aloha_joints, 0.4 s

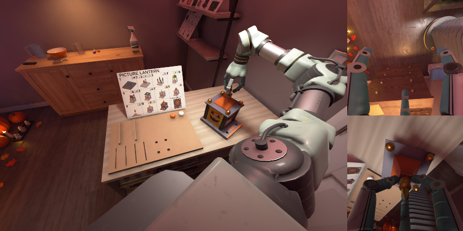R joints 55 93 -46 85 -132 124 -34, 323 -646 254, -1 1 -100, -96 28 1, 32, tips 0 -24 146, 21 12 147, -20 12 146. L joints 54 95 -40 116 -126 127 -112, 308 502 277, 0 0 -100, 0 -100 0, 142, tips 0 82 147, 71 -41 147, -71 -41 147. Torso joints 405. Base. Head -40 46. Camera 85 -53 641, 53 -45 -72, -65 -76 0
[0.943, 1.654, -0.697, 2.022, -2.200, 2.212, -1.949, 1.00, 0.000, 0.082, 0.147, 0.071, -0.041, 0.147, -0.071, -0.041, 0.147, 0.958, 1.625, -0.796, 1.486, -2.303, 2.163, -0.591, 0.22, 0.000, -0.024, 0.146, 0.021, 0.012, 0.147, -0.020, 0.012, 0.146, 0.405, 0.000, 0.000, 0.000, -0.701, 0.800]

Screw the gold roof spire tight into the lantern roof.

[0.943, 1.654, -0.696, 2.022, -2.200, 2.213, -1.950, 1.00, 0.000, 0.082, 0.147, 0.071, -0.041, 0.147, -0.071, -0.041, 0.147, 0.888, 1.632, -0.734, 1.497, -2.290, 2.146, -1.679, 0.19, 0.000, -0.020, 0.146, 0.017, 0.010, 0.147, -0.017, 0.010, 0.146, 0.405, 0.000, 0.000, 0.000, -0.700, 0.800]
